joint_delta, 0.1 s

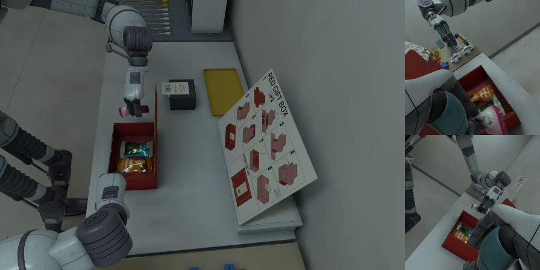R joints 3 61 22 119 115 -86 -67, 426 -383 195, 0 26 -97, 4 97 26, 32, tips 21 32 153, 30 84 154, 6 84 154. L joints 68 41 -60 127 76 -72 -19, 470 -7 148, -1 0 -100, 4 100 0, 0, tips 21 -39 154, 30 -60 154, 6 -60 154. Torso joints 491. Base. Camera 552 -776 953, 14 62 -77, 99 -13 8

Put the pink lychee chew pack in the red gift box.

R499498501500500500499500t500500500i500499500 L511435474483455492544499t501488497i499506498m500502499 B500500500
